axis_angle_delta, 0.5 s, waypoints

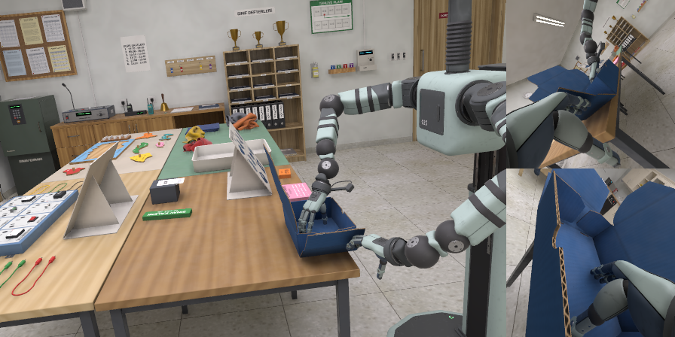R 489 -34 792, 3 2 -100, 74 67 4, 81, tips 12 -13 102, 18 89 104, 3 90 105, -11 90 102. L 419 242 812, 22 -48 -85, -37 77 -53, 81, tips 13 10 103, 18 -88 105, 4 -90 105, -10 -90 102. Base. Camera 747 1166 1355, -6 -96 -27, -99 9 -10

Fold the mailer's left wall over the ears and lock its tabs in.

right position: -0.2 -0.2 -1.4; rotation: -0.20 0.54 0.82 0.9; gripper: 7.6; thumb: -0.3 0.8 0.1; index: 0.0 0.0 0.0; middle: 0.3 -0.8 0.2; ring: 0.0 0.0 0.0
left position: 1.4 -0.5 1.0; rotation: 0.56 0.17 -0.81 7.2; thumb: 0.0 0.0 0.0; index: 0.0 -0.1 0.0; middle: 0.0 0.0 0.0; ring: 0.0 0.1 0.0
base: 0.0 0.0 0.0
